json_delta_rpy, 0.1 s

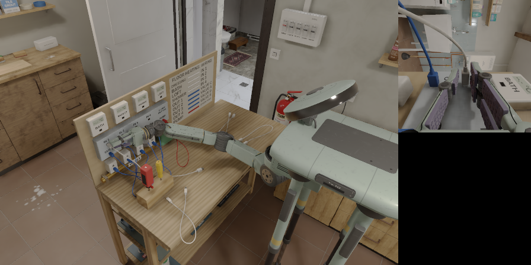R 893 372 1045, 20 98 5, -3 -5 100, 20. Base. Camera -52 908 1919, 49 -62 -62, -78 -63 1

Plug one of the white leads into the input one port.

{"arm": {"position": {"x": -0.6, "y": 0.9, "z": 0.1}, "rotation": {"roll": -0.6, "pitch": 0.3, "yaw": -2.2}}}
